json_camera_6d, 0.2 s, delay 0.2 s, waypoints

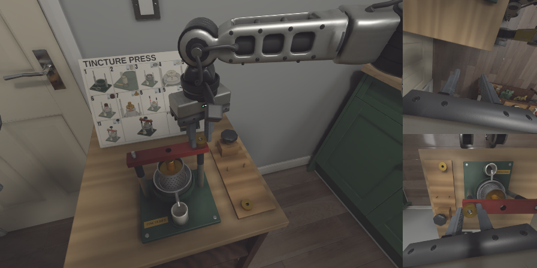R -2 11 446, 0 74 68, -89 31 -34, 29. L -360 110 322, 0 74 68, 26 65 -71, 44. Base. Camera 1316, 0 -73 -68
{"right": {"position": [-0.002, 0.011, 0.446], "rotation": [0.465, 0.599, -0.652, -0.885, 0.314, -0.344], "gripper": 0.029}, "left": {"position": [-0.360, 0.110, 0.322], "rotation": [0.966, -0.174, 0.190, 0.257, 0.653, -0.712], "gripper": 0.044}, "base": [0.000, 0.000, 0.000]}

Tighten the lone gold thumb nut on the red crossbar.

{"right": {"position": [-0.001, 0.010, 0.447], "rotation": [-0.361, 0.631, -0.687, -0.933, -0.245, 0.265], "gripper": 0.023}, "left": {"position": [-0.360, 0.109, 0.322], "rotation": [0.966, -0.172, 0.191, 0.257, 0.653, -0.712], "gripper": 0.044}, "base": [-0.001, 0.000, 0.000]}
